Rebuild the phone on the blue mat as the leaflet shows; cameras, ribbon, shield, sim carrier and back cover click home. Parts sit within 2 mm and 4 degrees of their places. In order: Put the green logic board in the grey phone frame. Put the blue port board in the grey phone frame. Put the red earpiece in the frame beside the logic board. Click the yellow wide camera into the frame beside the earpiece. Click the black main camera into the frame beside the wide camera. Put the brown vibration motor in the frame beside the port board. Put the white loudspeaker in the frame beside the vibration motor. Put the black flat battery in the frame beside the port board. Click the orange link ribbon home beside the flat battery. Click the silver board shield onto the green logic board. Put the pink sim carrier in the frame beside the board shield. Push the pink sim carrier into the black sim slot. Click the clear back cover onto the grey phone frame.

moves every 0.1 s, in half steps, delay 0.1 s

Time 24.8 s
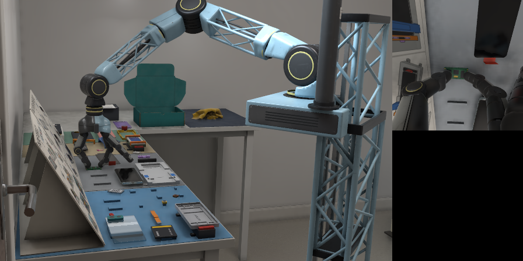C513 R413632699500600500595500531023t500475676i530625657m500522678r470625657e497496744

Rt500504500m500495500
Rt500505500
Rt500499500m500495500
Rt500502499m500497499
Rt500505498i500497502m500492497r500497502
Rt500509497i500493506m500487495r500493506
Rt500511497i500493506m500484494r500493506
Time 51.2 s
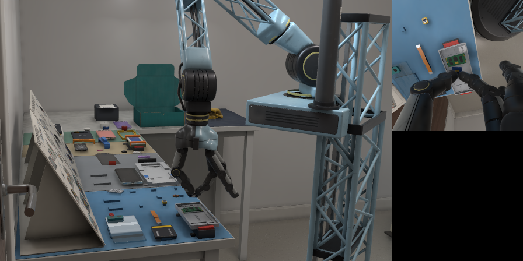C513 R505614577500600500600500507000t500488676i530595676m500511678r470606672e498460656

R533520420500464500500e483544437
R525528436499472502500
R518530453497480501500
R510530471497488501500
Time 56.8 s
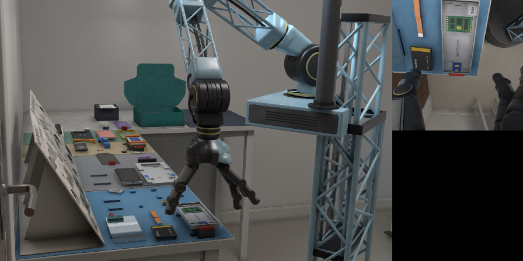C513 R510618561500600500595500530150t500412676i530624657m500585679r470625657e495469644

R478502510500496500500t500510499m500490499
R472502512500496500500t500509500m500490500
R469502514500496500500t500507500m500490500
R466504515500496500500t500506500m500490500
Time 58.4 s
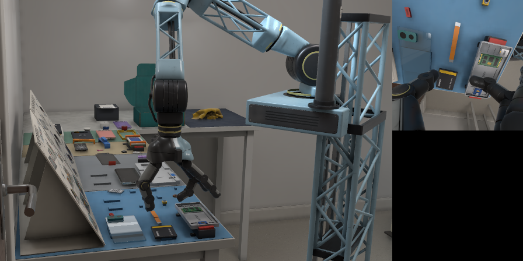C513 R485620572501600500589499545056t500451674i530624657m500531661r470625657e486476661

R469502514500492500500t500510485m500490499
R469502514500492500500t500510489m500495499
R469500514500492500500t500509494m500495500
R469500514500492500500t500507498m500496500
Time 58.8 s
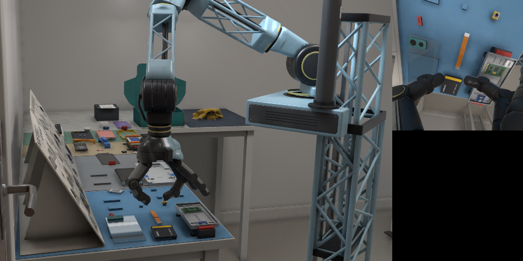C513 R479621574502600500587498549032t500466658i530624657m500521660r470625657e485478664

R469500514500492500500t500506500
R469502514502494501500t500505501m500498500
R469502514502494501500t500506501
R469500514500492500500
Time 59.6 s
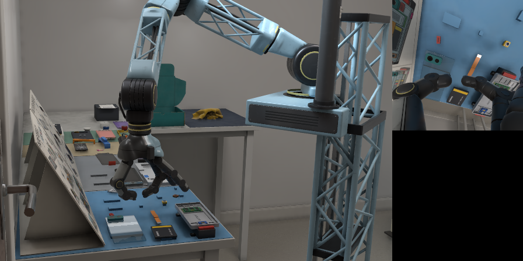C513 R465621580502600501581497559015t500479658i530624657m500517660r470625657e482483671

R468502516500494500500t500500499i500501500m500499500r500501500e495512513
R469504514500494500500t500500499i500500501e493514512
R467506513500494500500t500502500e493514512
R467508513500494500500i500499501e492516509
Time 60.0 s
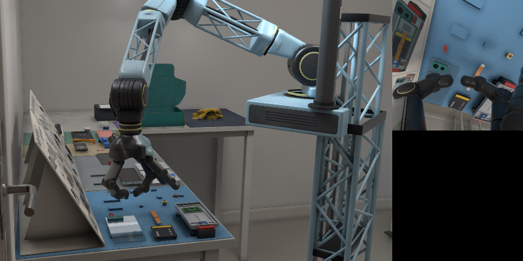C513 R458622583503600501578497563013t500479657i530625657m500516660r470624657e481486674

R470512515502494501500i500500499m500501500e492518509
R470512515502494501500e493518508
R471516513500494500500i500502498
R473520510500494500500i500505496
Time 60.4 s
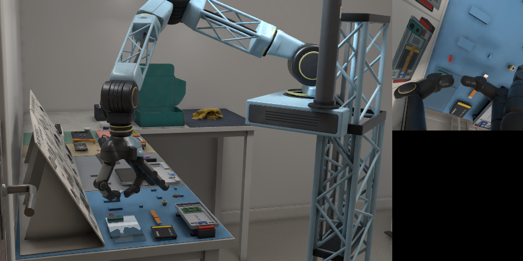C513 R453624585503600502575497566012t500481657i530621661m500517660r470624658e479490676

R476522509
R482522508499496502500i500503497
R485520505
R491518504500498500500
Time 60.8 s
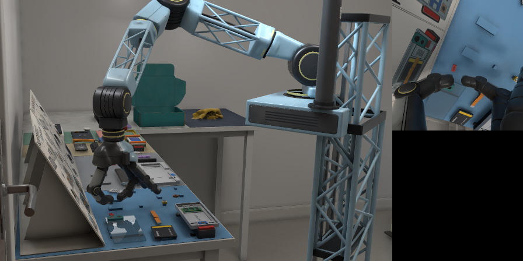C513 R449629587502600502573497568012t500481657i530625657m500517660r470624658e478494676

R496516502
R499512502
R499508502
hold
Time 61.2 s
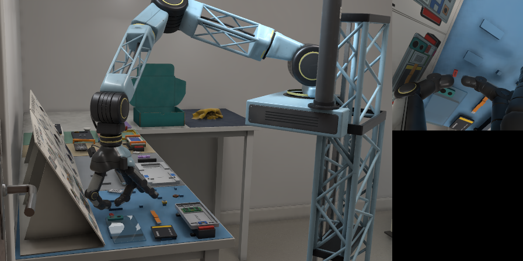C513 R448632587503600502573497569012t500481657i530625657m500517660r470624658e477496676

hold
hold
R507498504499502502500t500497500m500503500
R511498509499504502500t500493500m500507500
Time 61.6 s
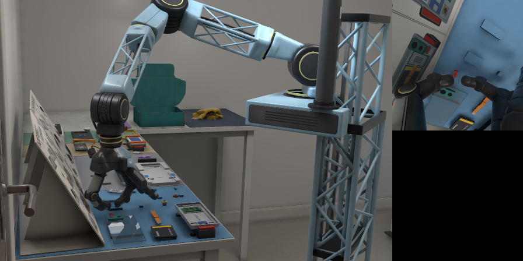C513 R448632587502600502573497568013t500481657i530625657m500517660r470624658e477495676

R513498510499504502500t500490500m500510500
R509500508499504502500t500489500m500511500
Rt500491500m500509500
Rt500494501
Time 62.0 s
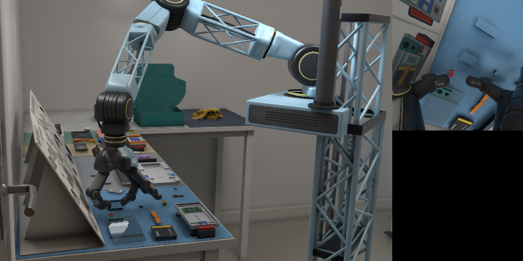C513 R450632589501600501575498566036t500470657i530625657m500529660r470624658e478493677

hold
Rt500498500
Rt500499500
R502502501500496500500
R499510502500490500500
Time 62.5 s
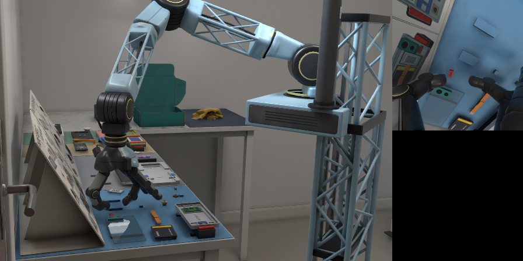C513 R450632589501600501575498566042t500466658i530625657m500532660r470624658e478493677

R499516502500488500500
R499518502
R502516501
R500514500
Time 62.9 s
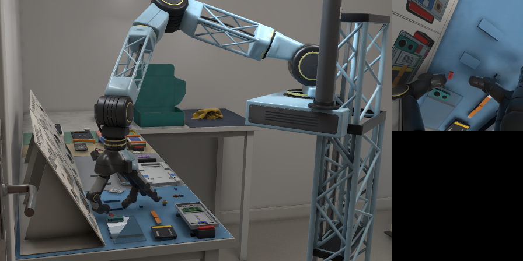C513 R450635589501600501571498571042t500466658i530625657m500532660r470624658e477496677

R500510500
hold
hold
Rt500503500m500498500r500501499
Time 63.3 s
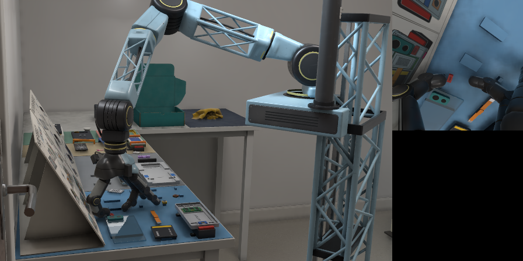C513 R450637589501600501571498571042t500466658i530625657m500532660r470624658e477497676

R500500500t500506500m500495500
Rt500506500
Rm500495500
Rt500503500m500495500
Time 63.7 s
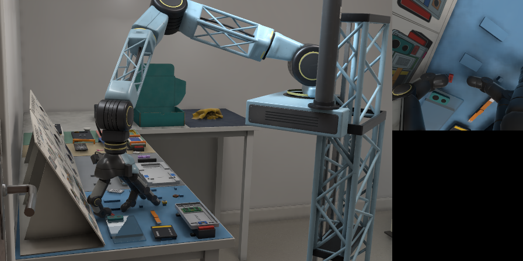C513 R450637589501600501571498571032t500471658i530625657m500527660r470623659e477497676

Rm500495500
Rt500503500m500495500
Rt500503500m500495500
Rt500504500m500495500
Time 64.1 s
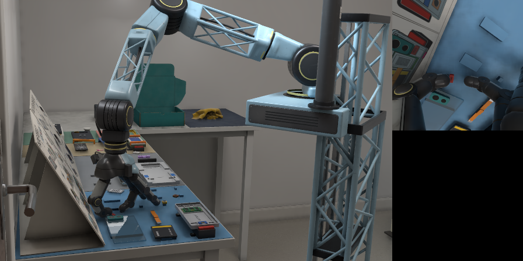C513 R450637589501600501571498571023t500474658i530625657m500521660r470623659e477497676

Rt500504500m500495500
Rt500504499m500495500
Rt500504499m500495500
Rt500504499m500495500
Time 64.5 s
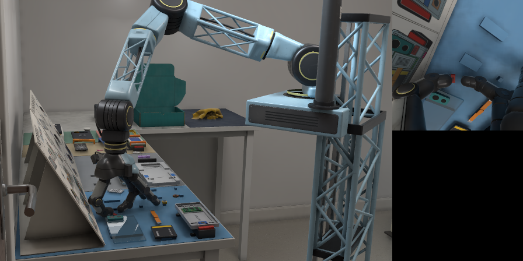C513 R450637589501600501571498571013t500478658i530625657m500515660r470623659e477497676

Rt500504500m500495500
Rt500504500m500495500
Rt500504500m500495500
Rt500505500m500496500
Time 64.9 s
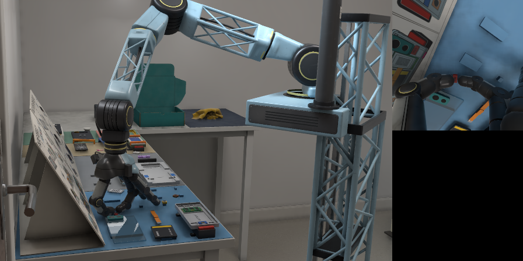C513 R450637589501600501571498571003t500482658i530625657m500509660r470623659e477497676

Rt500505500
Rt500500499m500499499
Rt500501498i500497503m500495497r500500499
Rt500503497i500493506m500492495r500496503
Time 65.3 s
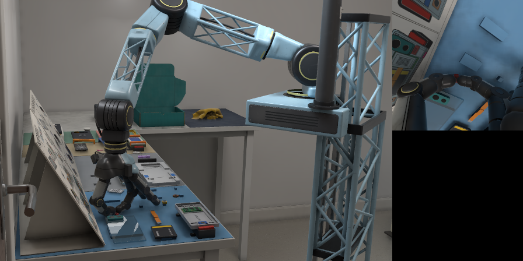C513 R450637589501600501571498571001t500483658i530624658m500508660r470621661e477497676

R500494500t500504497i500493506r500493506
R502488501t500505497i500492506m500492495r500493505
R502478501i500492506r500495504
R502472501i500492506r500495503
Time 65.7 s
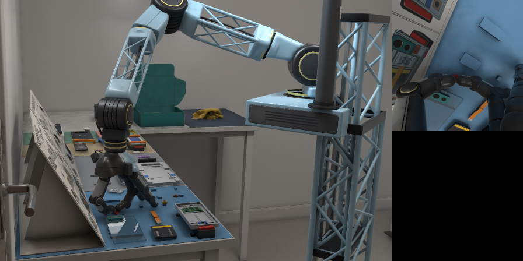C513 R450635589501600501571498571001t500483658i530615665m500508660r470612667e477495677

R500468500i500492505r500494504e505486512
R500472500i500492505
R499482502i500492505r500494503
Ri500492505r500496502
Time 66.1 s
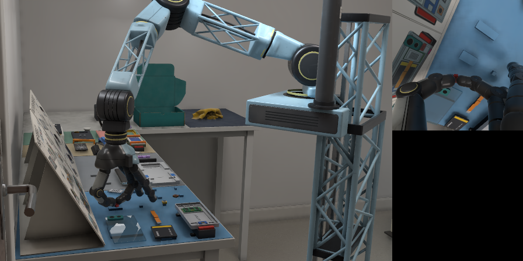C513 R450629589501600501571498571001t500483658i530604672m500508660r470604672e478492678

Ri500493504r500496502
Rr500495502
hold
R507490500i500498501r500495502
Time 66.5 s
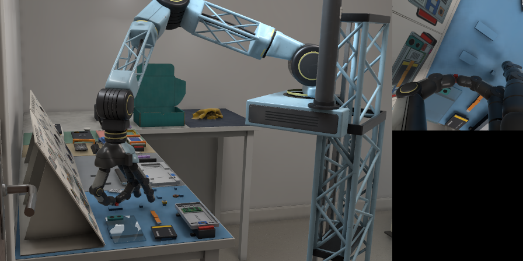C513 R450629589501600501571498571001t500483658i530599675m500508660r470598674e478492678

R521474500r500495502
R544462504
R572462507
R601472510500504500500
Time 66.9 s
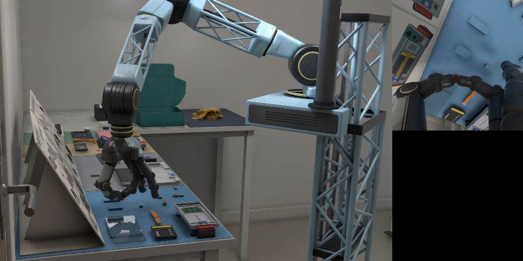C513 R458623590501600501571499571001t500483658i530598675m500508660r470595676e481485679

R623484511500512500500e527442497
R629494512498526499500
R622500513498540499500
R607504511498548499500
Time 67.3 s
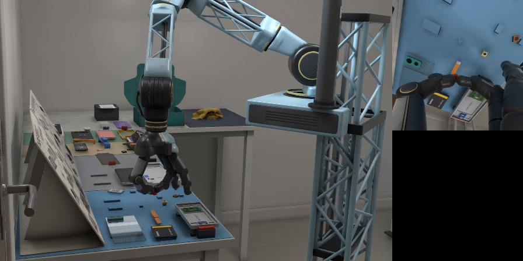C513 R485621592500600500584500555001t500483658i530598676m500508660r470594676e487473677

R595506507498548499500
R579512507501540498500
R568518507501530498500
R551524504501518498500
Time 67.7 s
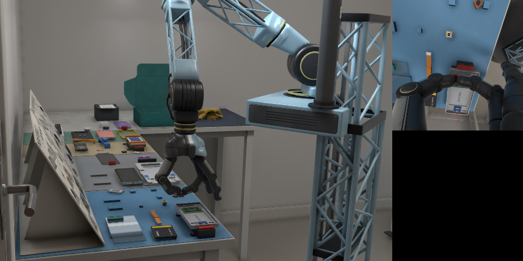C513 R500624594500600500595500531001t500483658i530598676m500508660r470594676e492465668

R533526503
R517520503
hold
R502502501
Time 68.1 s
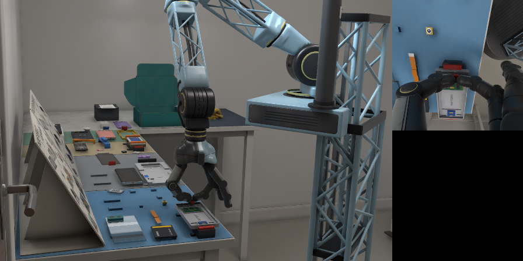C513 R503628594500600500595500530001t500483658i530598676m500508660r470594676e492466664

hold
hold
R500502500
R501504498
R501508498
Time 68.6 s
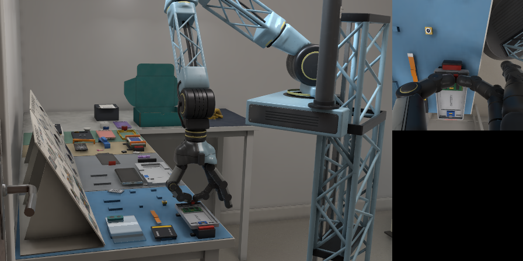C513 R503628594500600500595500530001t500483658i530598676m500508660r470594676e491467664

R500510500e494510499
R500512500e493512500
R500512500
R500512500
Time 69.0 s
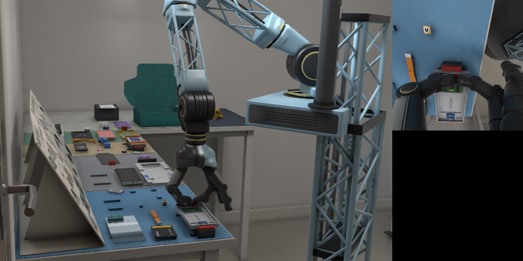C513 R503630594500600500595500530001t500483658i530598676m500508660r470594676e490469664

R500500500
hold
hold
hold
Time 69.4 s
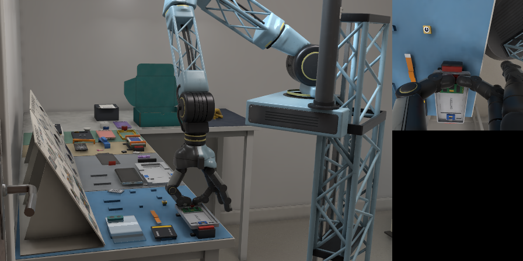C513 R503630594500600500595500530001t500483658i530598676m500508659r470594676e490469664

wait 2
Rt500505498m500494498
Rt500502499m500498499
Rt500499500m500501500
hold
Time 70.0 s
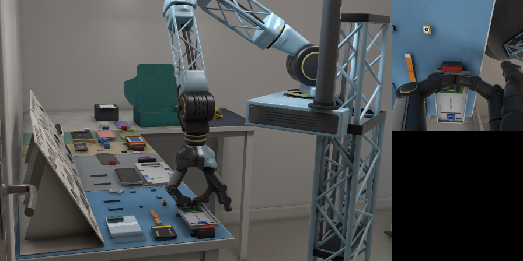C513 R503630594500600500595500530001t500483658i530598676m500508660r470594676e490469664

Rt500498500
Rt500498500m500502500
Rt500497500m500504500
Rt500496500m500506500
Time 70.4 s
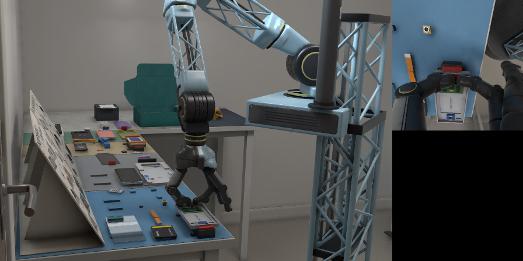C513 R503630594500600500595500530004t500481658i530598676m500509659r470594676e490469664

Rt500498500m500506501
Rm500506501
Rt500501500
R500500500
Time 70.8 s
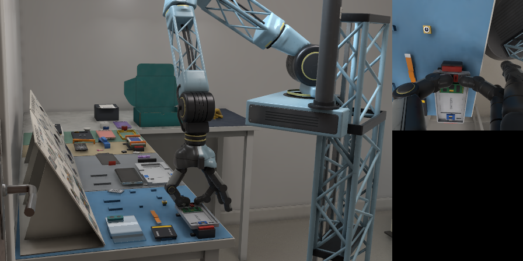C513 R503630594500600500595500530012t500479658i530598676m500514659r470594676e490469664

R497500501
hold
R497500501t500503500i500524484m500502502r500530481
R498492499t500506500i500527481m500497502
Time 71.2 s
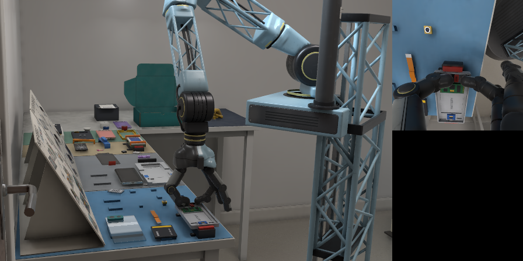C513 R503630594500600500595500530012t500480658i530598675m500516659r470595676e490469664

R500486500t500506500i500522484m500496501
R500486500t500505500m500495500
Rt500504500m500494500
Rt500504500m500495500
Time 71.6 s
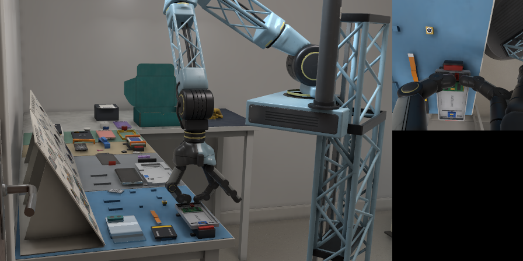C513 R503628594500600500595500530003t500486658i530624657m500512660r470624658e491467665

Rt500504500m500496500
Rt500501499m500499499
R500500500t500501499i500498502m500496498r500498502
R495502497i500494505r500494505
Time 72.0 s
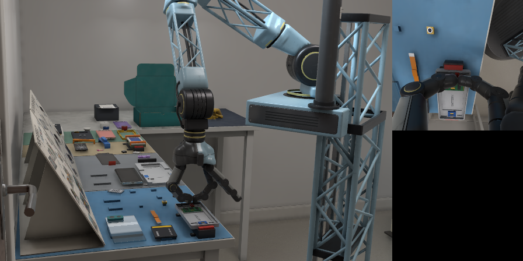C513 R502628594500600500595500530000t500488658i530624657m500509660r470624658e491468665

R491504495499500502500i500493506r500493506
R493508496t500502499i500494505
R498510499i500494504r500495504
R500512500i500496503
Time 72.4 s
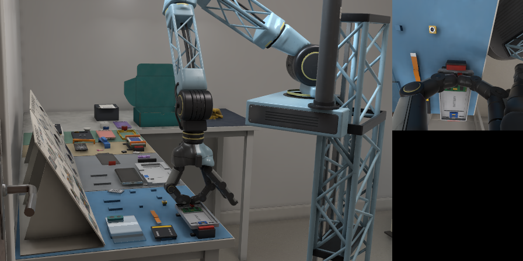C513 R501629593500600500595501530000t500488658i530616664m500508660r470617664e491469664

R499512502i500496503r500497502
R500500500i500496503m500497499
Rt500501499i500497502r500498501
Rm500498499r500497502
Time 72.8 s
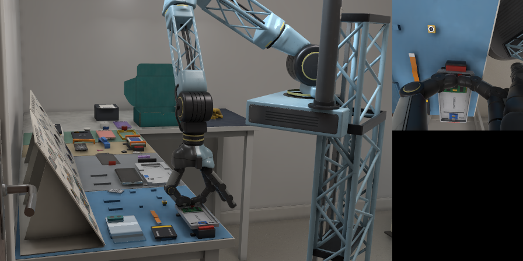C513 R501630593499600500595501530000t500488658i530612667m500508660r470613666e490469664

Ri500499500r500497502
R499500502t500501499i500499500m500498499
hold
hold
R500492500t500501499
